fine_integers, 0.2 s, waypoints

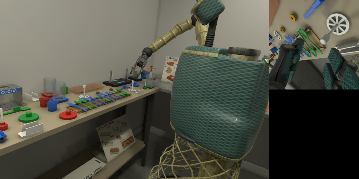R 619 -85 146, -10 69 -72, -74 -53 -41, 46. Base. Camera -313 1017 404, 62 -74 -26, -75 -66 10
61911,-8452,14634,-22415,9447,5147,4648,0,0,0

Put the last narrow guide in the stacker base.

58187,-8142,12879,-20717,13672,6834,4708,-4,0,1
